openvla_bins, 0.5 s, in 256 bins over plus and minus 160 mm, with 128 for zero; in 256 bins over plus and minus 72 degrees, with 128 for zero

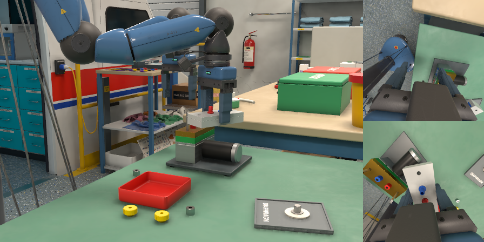R 85 -13 1024, -1 98 21, 56 18 -81, 58. L -8 -82 1274, 0 98 21, 88 10 -46, 80. Base. Camera 347, 0 -98 -20

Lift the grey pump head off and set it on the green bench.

152 204 82 128 160 135 128 150 132 62 128 128 128 217 128 128 128
